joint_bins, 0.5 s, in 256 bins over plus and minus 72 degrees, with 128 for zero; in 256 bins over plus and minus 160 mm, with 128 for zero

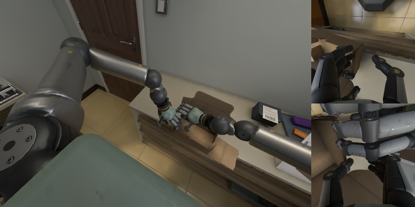R joints 73 35 -100 109 -15 -14 61, 526 105 908, 31 79 -53, -3 57 82, 36, tips 0 -34 147, 23 20 147, 0 19 147, -23 20 146. L joints 96 49 -113 122 -52 -5 69, 448 126 872, 8 -33 -94, 2 94 -33, 44, tips 0 32 145, 23 -33 147, 0 -31 147, -23 -39 147. Torso joints 724. Base. Head 30 50. Camera 121 41 1446, 55 32 -77, 50 -87 0

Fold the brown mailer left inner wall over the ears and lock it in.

136 158 126 146 119 140 128 119 128 140 128 128 133 128 128 133 128 128 134 128 136 95 129 106 105 140 138 90 128 128 128 128 128 128 128 128 128 128 131 128 129 128 128 128 128 128
